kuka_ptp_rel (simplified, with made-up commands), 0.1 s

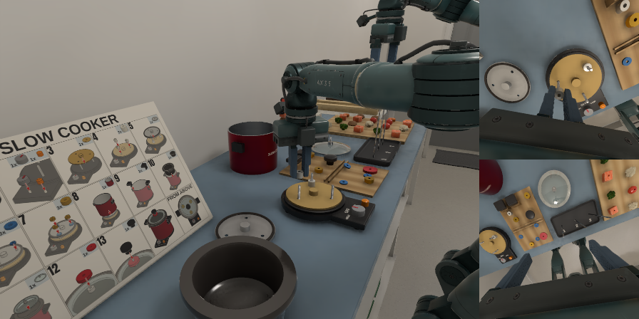R joints 111 9 -87 86 -69 97 -102, 416 27 286, 0 0 -100, 0 -100 0, 110. L joints 85 75 -89 100 88 -87 -10, 427 415 101, -1 0 -100, -58 -82 1, 17. Torso joints 411. Base. Camera 73 949 399, 66 -64 -38, -71 -70 -4

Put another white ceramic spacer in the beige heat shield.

L: PTP_REL {A1 -0.50, A2 0.28, A3 -0.16, A4 0.06, A5 -0.22, A6 0.62, A7 -0.20}
L: GRIP(0.5)
